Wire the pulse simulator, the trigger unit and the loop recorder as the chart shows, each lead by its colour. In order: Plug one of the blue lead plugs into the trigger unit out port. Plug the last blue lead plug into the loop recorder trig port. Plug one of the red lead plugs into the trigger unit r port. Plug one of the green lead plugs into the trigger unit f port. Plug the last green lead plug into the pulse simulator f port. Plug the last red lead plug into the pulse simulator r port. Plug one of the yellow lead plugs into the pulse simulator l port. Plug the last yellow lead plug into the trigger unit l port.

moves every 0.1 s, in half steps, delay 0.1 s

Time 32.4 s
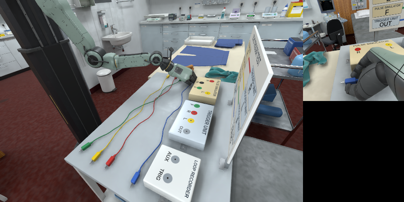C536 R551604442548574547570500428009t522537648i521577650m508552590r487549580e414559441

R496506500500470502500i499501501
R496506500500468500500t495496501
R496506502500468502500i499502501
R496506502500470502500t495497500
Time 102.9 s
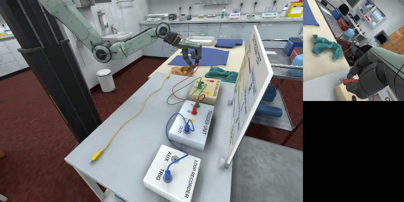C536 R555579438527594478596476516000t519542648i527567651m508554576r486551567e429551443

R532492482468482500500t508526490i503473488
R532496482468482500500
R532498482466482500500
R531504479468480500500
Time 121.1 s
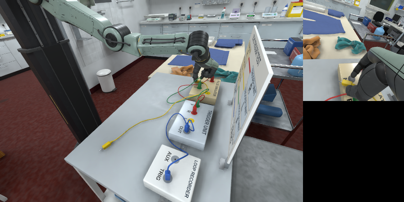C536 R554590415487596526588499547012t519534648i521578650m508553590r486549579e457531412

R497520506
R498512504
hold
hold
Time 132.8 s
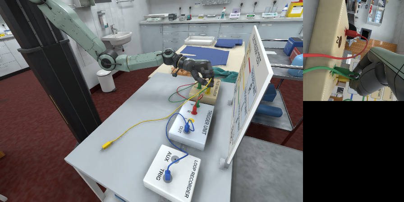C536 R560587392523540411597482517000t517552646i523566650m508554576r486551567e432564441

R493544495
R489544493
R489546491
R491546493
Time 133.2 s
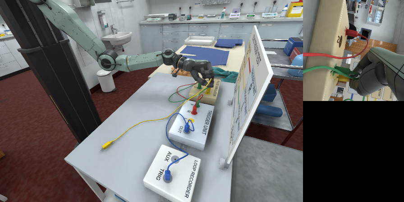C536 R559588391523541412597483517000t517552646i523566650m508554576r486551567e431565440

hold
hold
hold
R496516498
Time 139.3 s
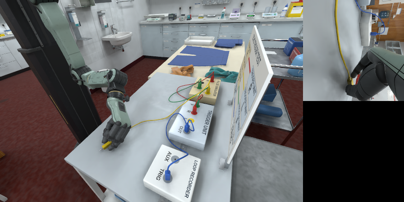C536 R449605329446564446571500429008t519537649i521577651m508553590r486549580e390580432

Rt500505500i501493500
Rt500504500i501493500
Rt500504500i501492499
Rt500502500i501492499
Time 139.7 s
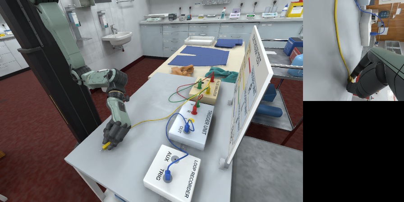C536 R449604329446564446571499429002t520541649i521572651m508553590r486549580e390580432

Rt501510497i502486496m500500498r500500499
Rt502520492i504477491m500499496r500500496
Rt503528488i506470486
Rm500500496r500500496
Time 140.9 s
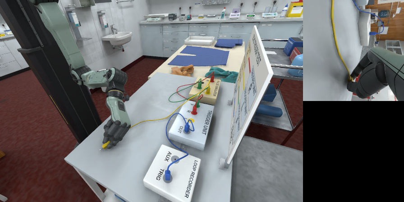C536 R449601329447566447569498428000t519543648i521569651m508553577r486550569e391580431

R516408502505514474500t504524491i505473489m500501498r500501498
R524410505506516470500t504521492i505476490m500501499r500501499
R535428508506518468500t504524491i505473489
R545448509508518467500t504527490i502470487
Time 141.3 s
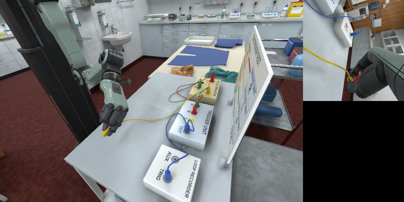C536 R455584331458579456559487420000t518544648i527569651m508554576r486552567e398578426

R553460510508518467500t506524491i499473488
R557472515506518468500t507517495i501481493m500500499
R560482517506518468500t507514496i501485495
R561486515508518467500t507517494i502482493
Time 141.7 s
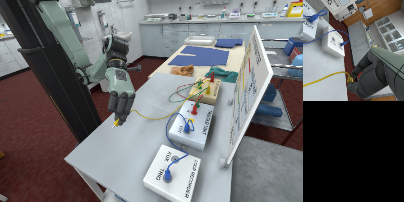C536 R467577334473590465543478412000t519542649i522569651m508554575r486552567e406574422

R561486515508516467500t505521493i503479492
R561486515506516466500t504524492i504477491m500500501
R560486517506518466500t504526490i505474489
R560486517506518466500t504529489i505472488
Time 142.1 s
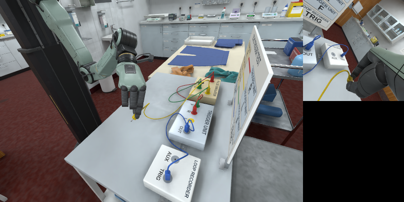C536 R482575338493596472524475406000t521543649i521569651m508554576r486552567e412572421

R560488517506516466500
R560488517506516466500
R560488517508518467500
R560490517508516467500
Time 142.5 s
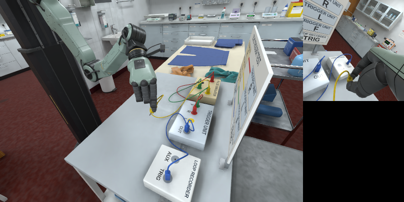C536 R496572342514596477505476403000t521543649i522569651m508554576r486552567e418569420

R560490517506516466500
R560490517506518466500
R560490517506518466500
R559500515506516466500
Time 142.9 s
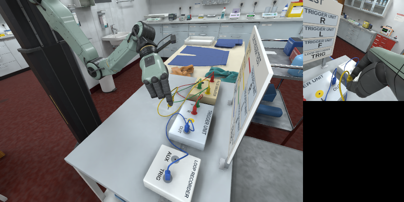C536 R511570346535591478486482403000t521543649i522569651m508554576r486552567e423567421

R557512513506516466500
R552534506506516468500
R542562499506516470500
R531574496505514474500
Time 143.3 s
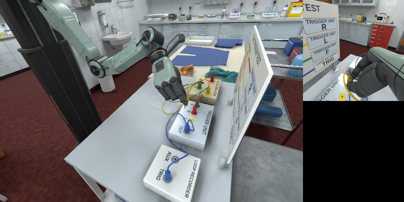C536 R523577347553582476471491405000t520543649i522569651m508554576r486552567e425566423

R521566494504510480500t502528489i505469487
R513544495501504488500
hold
R498504500500500498500t503526490i505471488
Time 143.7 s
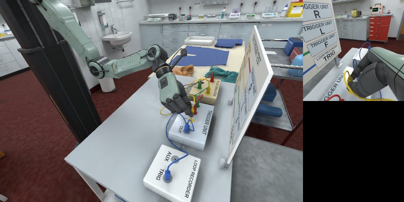C536 R527587346559577475466496406000t518543648i521569651m508554576r486552567e423567423

R498500500t503518494i504479492m500500499
Rt502514496i502483494
Ri501483494
Rt503514496
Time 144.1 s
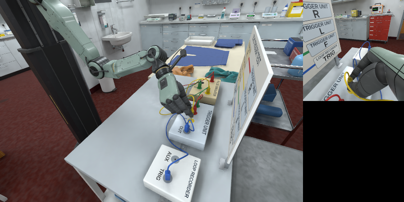C536 R526587346560576476466497406000t517542649i521569651m508554575r486552567e423567423

hold
hold
R500502500504508498500
R500502500508514497500
R502502500511514495500
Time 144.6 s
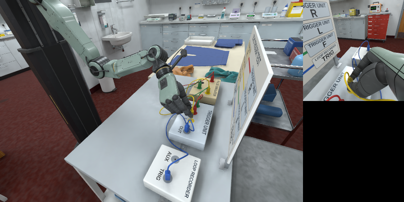C536 R526587346559576475461500408001t518542649i521569651m508554575r486552567e425566423

R502504500511514495500
R500506500
R500508500502502500500
R498510500
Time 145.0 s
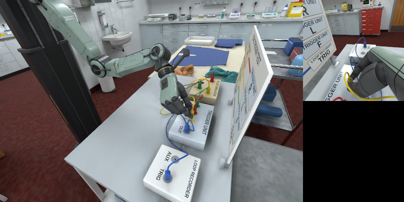C536 R527588346559577475455505411001t518542649i521569651m508554575r486552567e426565422

R500510500
hold
R500504500t503516495i503482494m500500501
Rt503519494i504479492
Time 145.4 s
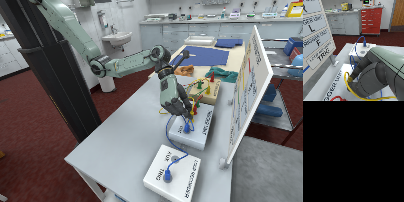C536 R526589346559576475455505411000t518542649i521569651m508554575r486552567e426565423

Rt503522493i504477491
R500504500t504526491i505473489
R500506500t504529489i505470487
R500510500t505530488i506469486
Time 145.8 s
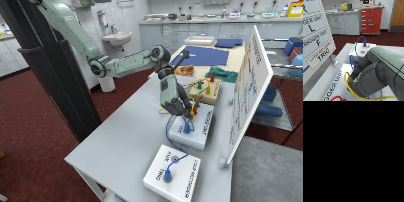C536 R526589346559576475455505411000t518542649i521568651m508554576r486552567e426565423

R502516500
R502520500
R500520500
R500524502
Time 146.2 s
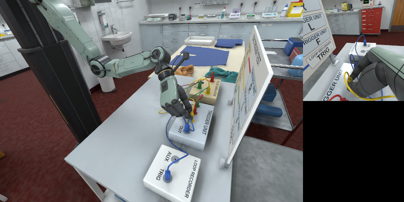C536 R527591346560576474455505411000t518543649i522568651m508554576r486552567e426566423

R500526500
R502530500
R502530500
hold
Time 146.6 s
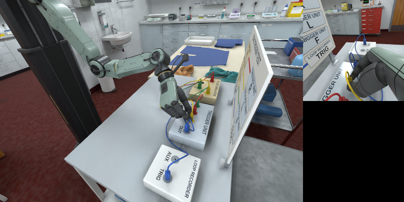C536 R526592346560576474455505411000t519543649i522568651m508554576r486552567e425566423

hold
hold
R500506500
R500494500
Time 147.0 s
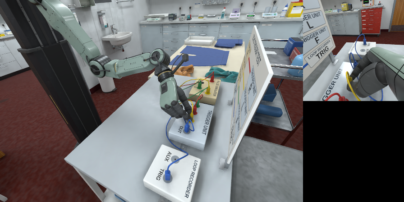C536 R526592346560576474455505411000t519542649i522568651m508554576r486552567e425566423

R502494500
R500494500t504527490i505472488
Rt504523492i504476490
Rt505526491i505473489
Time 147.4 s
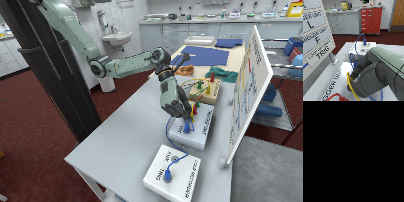C536 R527592346559577475455505411000t517542649i521569651m508554576r486552567e426566423

Rt505527490i505472488
R500500500t504519493i503480492m500500502r500499503
R500502500t503504498i500497498m500499505r500499506
R498504500t503493500i499510500m500497510r500496509
Rt502492500i499509499m499499510r500497508
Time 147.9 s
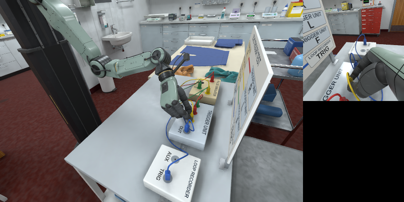C536 R527592346559577475455505411001t517541648i521570651m508553580r486550572e426565423

Rt502492500i499509499r500499506
R500500502t501496500i500503499m500500503
Rt500499500m500500502
Rt500501500i500499500
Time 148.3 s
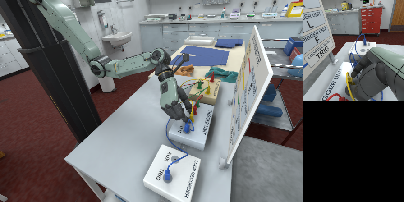C536 R527592346559577475455505411013t520533648i521578650m508552589r486548579e426566423

R498498500t499498500i499503500
R487480505t500494500i499506500
R477456509t500493500i499507500
R468434514
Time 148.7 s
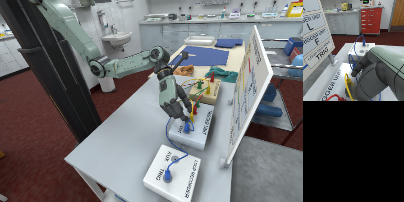C536 R524587347559577475455505411020t520529648i520584650m508552590r486548579e424567423

R464420516
R464414516
R468414514
R470414513
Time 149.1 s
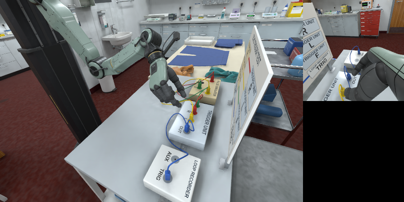C536 R517572350559576475455505411023t520527648i520586650m508552590r486548579e423568424

R473416511
R479430510
R485450506
R492474503
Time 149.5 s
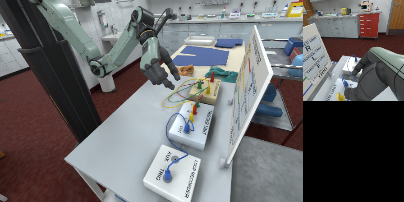C536 R511554353559576475455505411023t520527648i520586650m508552590r486548579e426565423

hold
hold
hold
hold
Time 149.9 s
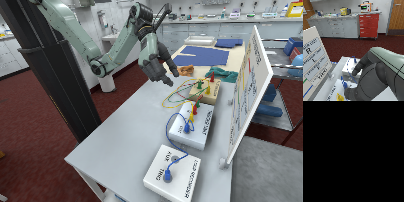C536 R511553353559577475455505411023t520527648i520586650m508552590r486548579e426565422

hold
hold
hold
hold
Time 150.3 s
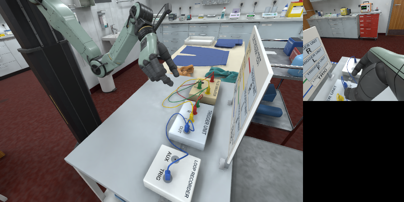C536 R511553353559577475455505411023t520527648i520586650m508552590r486548579e426565422

hold
hold
hold
hold
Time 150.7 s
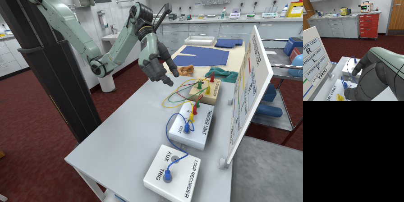C536 R511553353559577475455505411023t520527648i520586650m508552590r486548579e426565422

done
